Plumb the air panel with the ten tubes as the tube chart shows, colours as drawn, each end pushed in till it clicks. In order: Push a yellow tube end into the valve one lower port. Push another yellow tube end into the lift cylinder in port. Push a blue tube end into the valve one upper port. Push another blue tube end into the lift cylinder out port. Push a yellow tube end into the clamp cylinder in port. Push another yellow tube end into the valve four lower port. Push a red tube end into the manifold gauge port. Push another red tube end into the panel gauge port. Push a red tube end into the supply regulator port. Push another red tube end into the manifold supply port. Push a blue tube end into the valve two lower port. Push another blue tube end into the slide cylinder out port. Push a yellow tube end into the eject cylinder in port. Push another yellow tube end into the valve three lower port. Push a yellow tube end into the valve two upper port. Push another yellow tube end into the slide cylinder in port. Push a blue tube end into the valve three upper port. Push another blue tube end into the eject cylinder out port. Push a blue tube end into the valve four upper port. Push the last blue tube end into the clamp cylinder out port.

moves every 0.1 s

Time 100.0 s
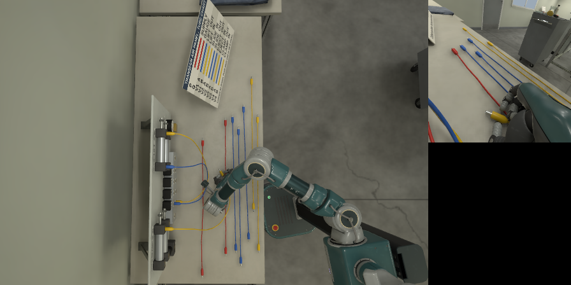C587 R505831229480592535586500551012t518528606i518566607m506544574r490540566l478539559e536738241

Ri499500501
Rt500504501i500497501
Rt500505500i501495500e502505503
hold
Ri500495500
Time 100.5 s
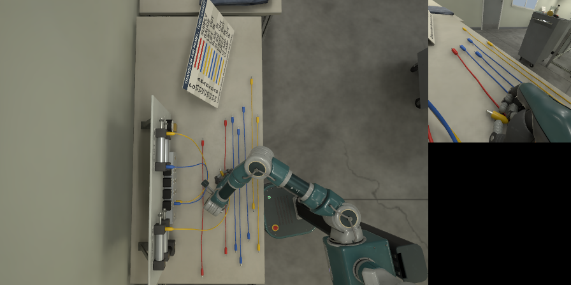C587 R505831229480592535586500551005t518532606i518561607m506544574r490540566l478539559e537739242

R500500499t500501500i500496501
Rt500501500i500496500
Rt500502500i501496500
Ri500499500
Rt501509496i502492496m500500498r500500498l501501499
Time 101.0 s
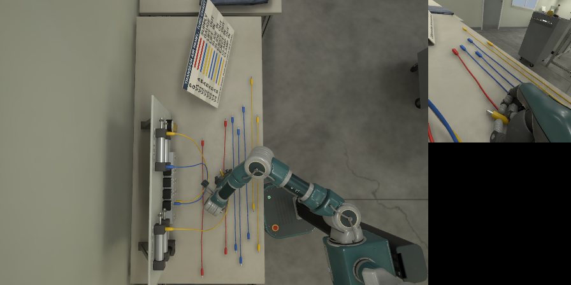C587 R505831229480592535586500551002t518534607i519558607m506544574r490540566l478539559e537739242

Rt502517490i503484490m500500497r500500497l501501497
Rt503522486i504480486m500500497
Rm500500497r500500497l501500497e501505501
R501501499m500500497r500500497l500500498
Ri504479486m500500497l500500498
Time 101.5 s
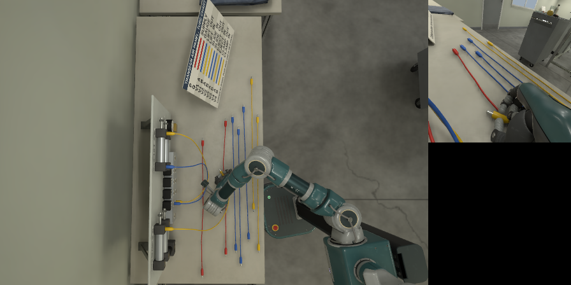C587 R504831229480591535586500551000t518536606i519558607m507544569r490540561l479540555e537740242

Rm500500497r500500497l500500498
Rt503521486m500500497l500501498
hold
Rm500500497r500501498l500501498
hold
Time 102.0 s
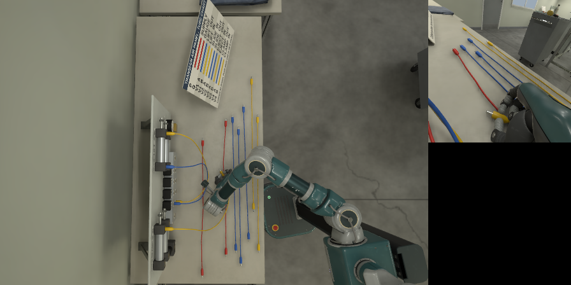C587 R504831229480592535586500551000t518536606i519558608m507544565r490540558l479541552e537740242

hold
Rt503522486m500501498r499501498l500501499
Rm500501499l502497502
Ri504478485
hold
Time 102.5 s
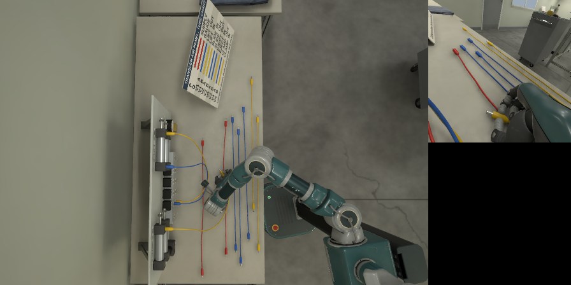C587 R504831229480592535586500551000t518536606i519558608m507545563r490541557l480538553e537740242

hold
Rl501500501
hold
hold
hold
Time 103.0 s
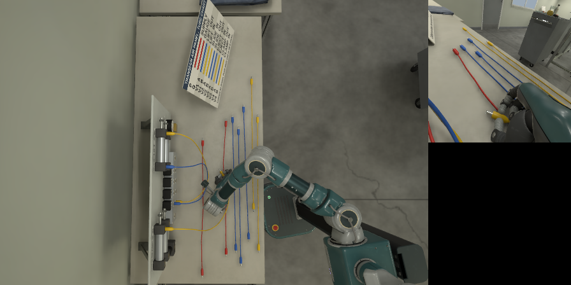C587 R504831229480592535586500551000t518536606i519558608m507545563r490541557l480538554e537740242

hold
hold
R501496500
R501489499
R499481497500498501500
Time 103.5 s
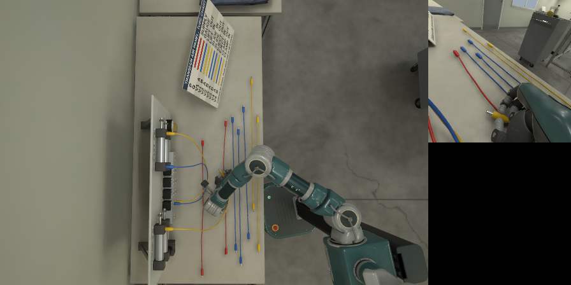C587 R504829229479592534586500551000t517536606i519557608m507545563r490541557l480538554e538739243

R498475495499496501500
R495474492498491502500
R492475489497486503500
R490476487497483503500
R489478487497482503500
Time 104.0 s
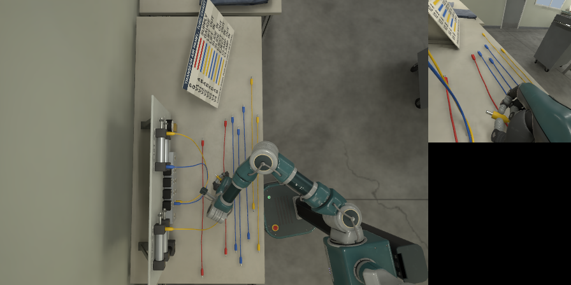C587 R499815224469592524572507569000t517536606i519557609m507545563r490541557l480538554e540732246

R489482489497482502500
R490486491498482501500
R490490493499482501500
R490492495499482501500
R489495496499482500500
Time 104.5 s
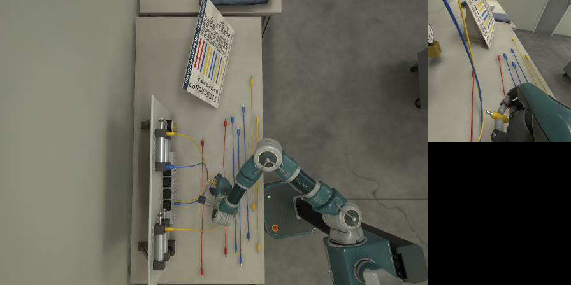C587 R493810219461592509545510589000t517536606i519557609m507545563r490541557l480538554e543728249

R485499496499482501500
R476504497497486501500e502508503
R467508499495491501500e498513499
R460512503494495501500
R458514507494496501500
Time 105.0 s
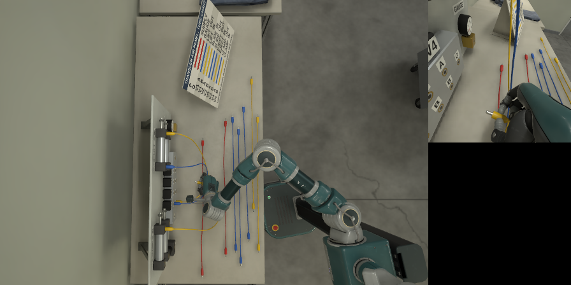C587 R476814219460591494526518595000t517536606i519557609m507545563r490541557l480538554e542731249

R466513515496492501500
R476509523498488501500
R486507528499487500500
R492504526499488500500
R496502520500491501500
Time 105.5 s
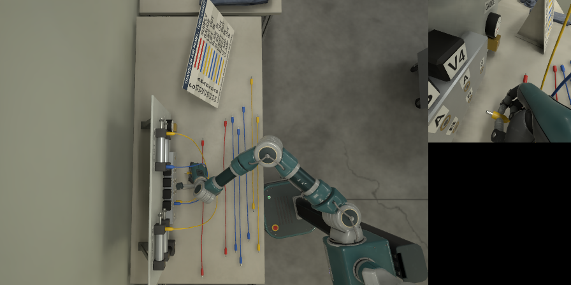C587 R465818231463591482507521597000t517536606i519557609m507545563r490541557l480538554e545734252

R499501512500494501500
R500500505
hold
hold
hold
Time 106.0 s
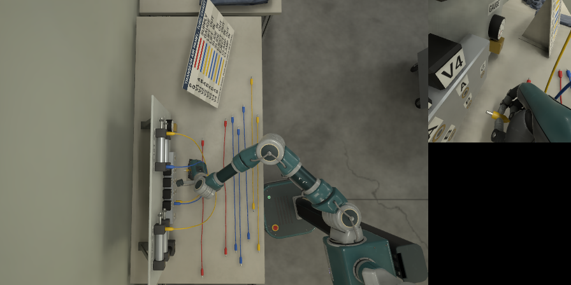C587 R465819233463591481503521598000t517536606i519557609m507545563r490541557l480538554e547734254

R495499499500500499500
R488499499500501498500
R485499498
R486499498500501499500
R490498499500501499500
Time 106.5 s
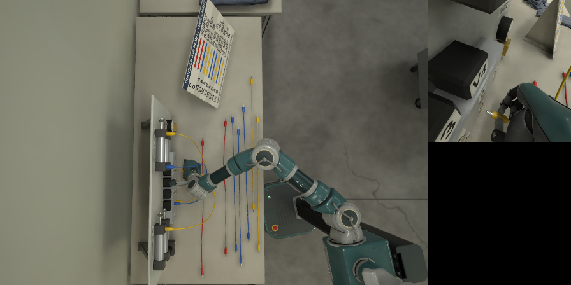C587 R458819233465592481505522598000t517536606i519557609m507545563r490541557l480538554e542735250

R495498499
R498499500
R498499499
R497499499
R497499499
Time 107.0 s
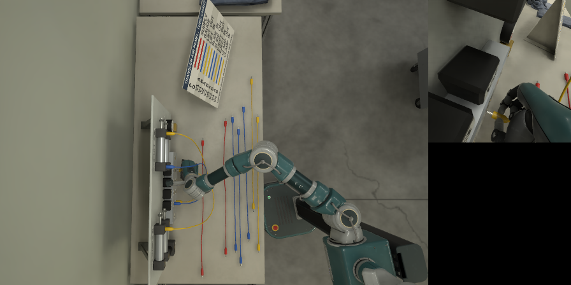C587 R455819233465592482505522598000t517536606i519557609m507545563r490541557l480538554e541735247

R497499500
R497499499
hold
hold
hold
R497499499
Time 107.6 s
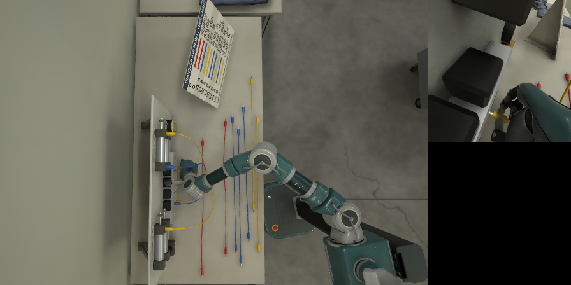C587 R455819233465592482505522598000t517536606i519557609m507545563r490541557l480538554e540736247

R495499498
R494499497
R493498497
R492498497
R491498497
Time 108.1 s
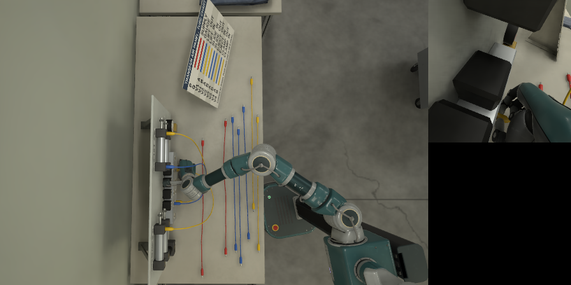C587 R452819233465592482506521598000t516536606i519557609m507545563r490541557l480538554e539737244

R492499497
R494499497
hold
R494499497
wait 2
R497499498
R501499498
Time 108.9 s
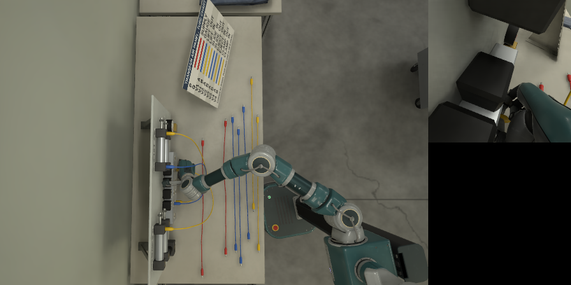C587 R452819233465592482506521598000t516536606i519557609m507545563r490541557l480538554e538737244

R503499498
R505499497
R505499497
hold
hold
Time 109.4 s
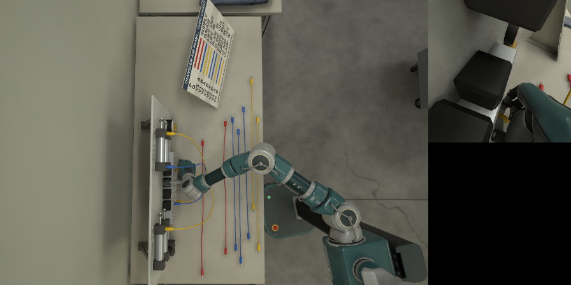C587 R453819233465592482505522598000t517536606i519557609m507545563r490541557l480538554e539736246

Rt502512494i502488493l500500501
R503499498t499500500i500499500l500500501
Rt500499500i500501500l501500500
Rt499498500i499502500l501500500
R502500498t500498500
R502499499t500497500i500502500
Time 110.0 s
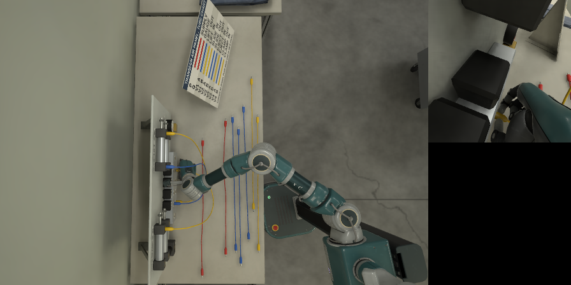C587 R453818233465592481505522598003t517534606i518560609m507545563r490541556l479538554e539736246

R505494500t500493500i499508499m500499504r500499504l500500502
R509488500t500494500i499508498m500498507l500500503
R514482497501499500500t500496500i499505499m500498507e508488509
R519477491501498500500i500501500m500500506r500500505
R524473480501496501500i500499500m500501505l501500501
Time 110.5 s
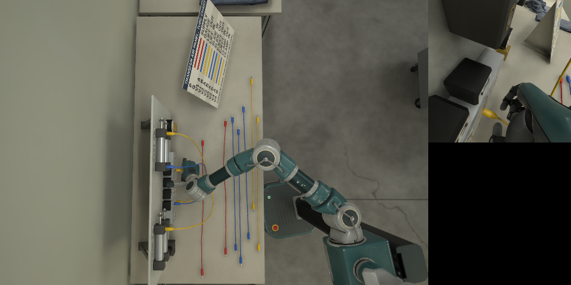C587 R458812232465592482503521598012t517528606i517567608m507543571r490540561l479538557e543731250

R529472471501495501500r500500504l501500501
R531470466502494501500i500499500
R532469465502494500500r500500502l500501501
R532469465502494500500
R532470464501494500500l500501501e504487501
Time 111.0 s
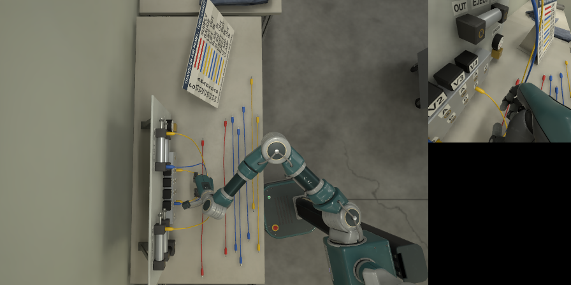C587 R475796215466592481493518598012t517528606i518566608m507544574r490540566l479538558e548725255

R532472462501493500500e500486496
R532475460502493500500e497485493
R531481457502493501500l500500501
R530487454502491501500
R528495452502487501500
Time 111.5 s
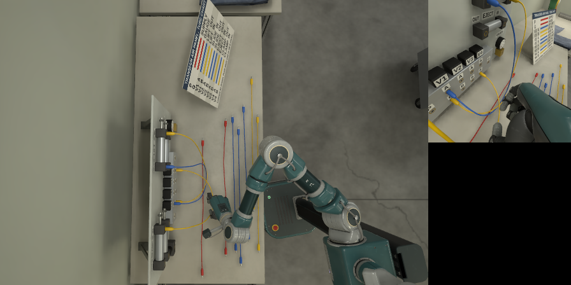C587 R491784193467592479479514597012t517528606i518566608m507544574r490540566l478539560e546718250

R526504451502484501500
R522514452502483501500
R518522453501482502500e479504469
R513527453501482502500e479506469
R510530454501483501500e479511467
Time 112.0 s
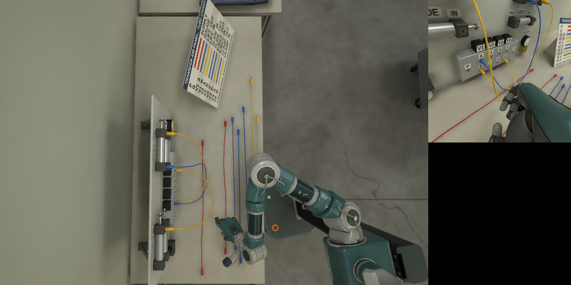C587 R502793168471592473450509586012t517528606i518566608m507544574r490540566l478539560e535718234

R505530454502482502500
R500527454502481502500
R495523457501481502500
R491519460500481502500
R488516463500481502500
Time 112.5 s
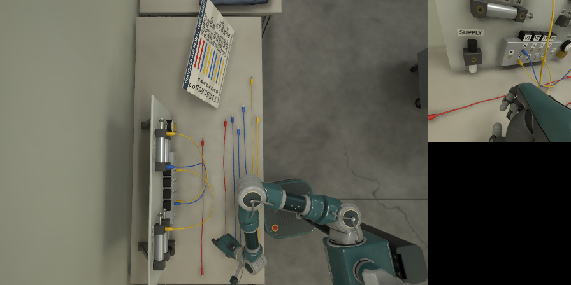C587 R501807144479592467423505564012t517528606i518566608m507544574r490540566l478539560e526726216

R484513464500481502500
R480510465499481502500
R478509465500481502500e497503485
R476508465500481502500e497502484
R475507465500481502500
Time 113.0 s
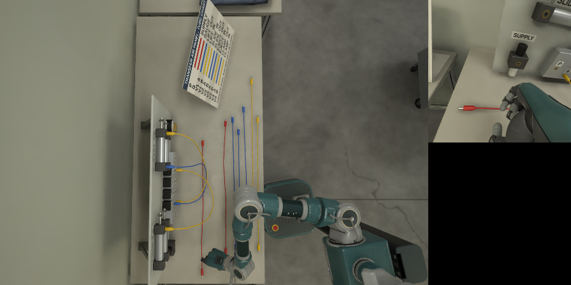C587 R491813124489592461406503533012t517528606i518566608m507544574r490540566l478539560e524729206

R476508469500482502500
R479511473500483502500
R484516479499485502500
R490520486499488502500
R495519494500492501500
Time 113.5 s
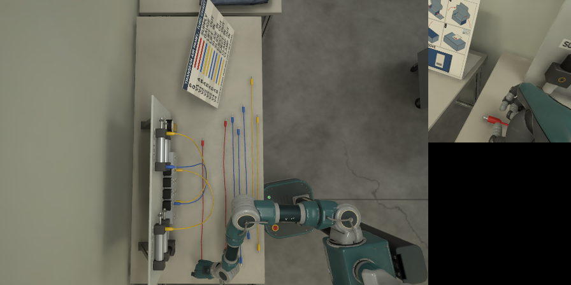C587 R481821111499591459400500504012t517528606i518566608m507544574r490540566l478539560e523735199

R498514499500496501500
R499506500
R501502500
hold
hold
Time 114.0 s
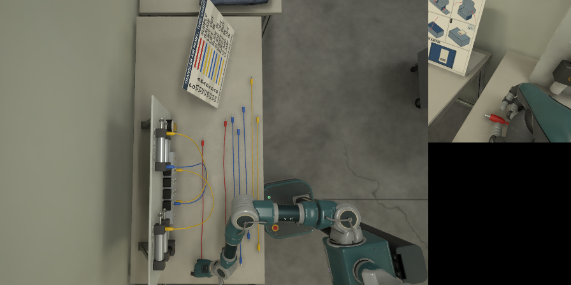C587 R481825110500591459400500500012t517528606i518566608m507544574r490540566l478539560e523738198

R500499500
hold
R500499500
R500499500
hold
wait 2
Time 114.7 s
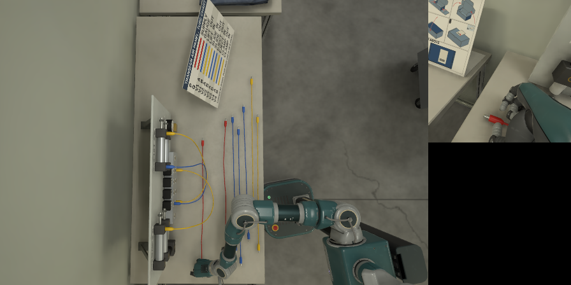C587 R480825111499591459400500500012t517528606i518566608m507544574r490540566l478539560e523738199

R500501499500499500500
R500503498500498500500
R500505498500498500500
R500505498500498500500
R500505498500498500500
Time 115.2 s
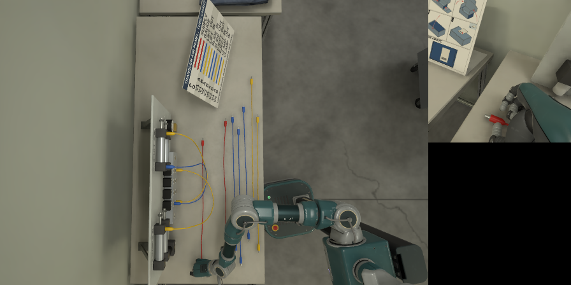C587 R480827110501591459400500498012t517528606i518566608m507544574r490540566l478539560e523739198

R500505498500498500500
R500505499
R501505499
R501505499
R501505499
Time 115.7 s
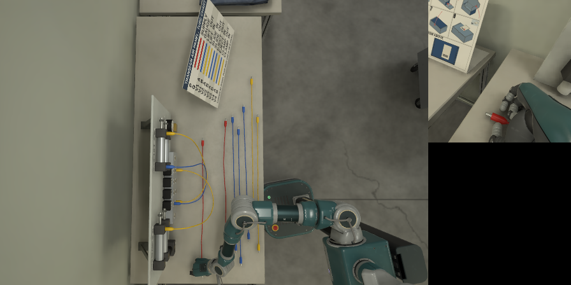C587 R479830110502591459400500496012t517528606i518566608m507544574r490540566l478539560e523741197

R501505499
R501506499
R501506499
R501500499
hold
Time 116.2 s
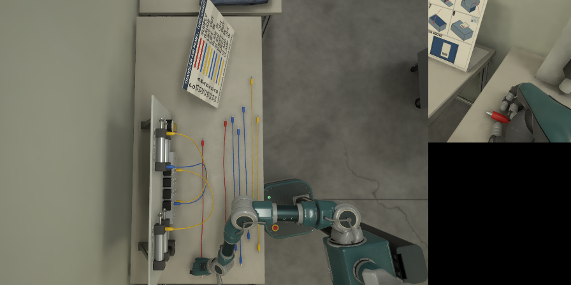C587 R479832110502591459400500496012t518528606i518566608m507544574r490540566l478539560e523743197

hold
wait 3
Ri500499500
Rt500505500i500495500
hold
Ri501495500
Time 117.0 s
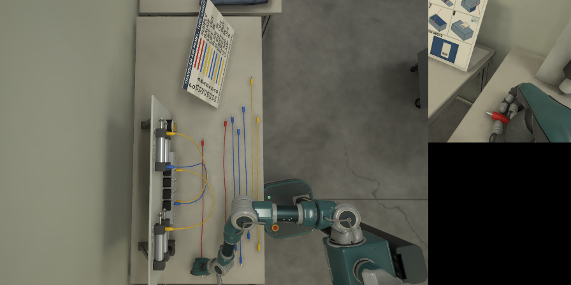C587 R479832110502591459400500496006t518532606i518562608m507544574r490540566l478539560e523743197

Ri501495500
Rt500501500i501495500
Rt500502500i500495500
Rt500502499i500496498
Rt501511494i502489493m500500497r500500497l501501498
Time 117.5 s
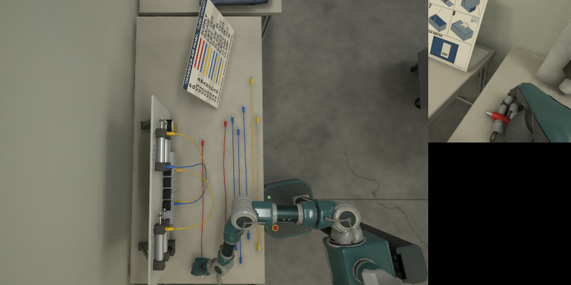C587 R479832110502591459400500496002t518533606i518557608m507544574r490540566l478539560e523743197

Rt502519488i504483487
Rt502515491i503487491m500500497r500500497l501500497
Rt501512495i502489495m500500497r500500497l501500497
R502500500t501509496i502491496m500500497
Rm500500497r500500497l500500498
